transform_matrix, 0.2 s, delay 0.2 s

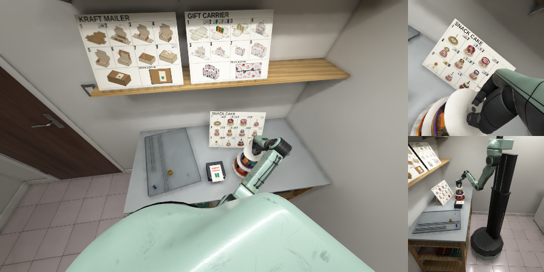R 202 -596 1026, 1 -1 -100, 72 -69 1, 6, tips 20 37 148, 21 71 150, 8 54 76, -13 52 68. Base. Head -43 52. Camera 85 -52 1761, 45 -42 -79, -68 -73 0
matrix: 0.692 0.722 0.006 0.202 0.722 -0.692 -0.005 -0.596 0.001 0.008 -1.000 1.026; gripper: 0.006; thumb: 0.020 0.037 0.148; index: 0.021 0.071 0.150; middle: 0.008 0.054 0.076; ring: -0.013 0.052 0.068
base: 0.000 0.000 0.000
head: -0.749 0.906

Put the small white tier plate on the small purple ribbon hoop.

matrix: 0.698 0.716 0.000 0.202 0.716 -0.698 -0.011 -0.596 -0.008 0.008 -1.000 1.007; gripper: 0.000; thumb: 0.023 0.052 0.144; index: 0.024 0.057 0.145
